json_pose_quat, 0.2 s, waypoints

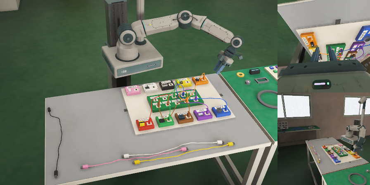R 405 490 149, -8 -44 -89, 98 -18 0, 29. Base. Camera 1718 -583 1241, -73 29 -62, 37 93 0
{"arm": {"position": [0.405, 0.490, 0.149], "rotation": [0.149, 0.746, 0.625, -0.178], "gripper": 0.029}, "base": [0.000, 0.000, 0.000]}

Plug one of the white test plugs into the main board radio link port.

{"arm": {"rotation": [0.150, 0.746, 0.625, -0.178]}, "base": [0.013, 0.000, 0.001]}
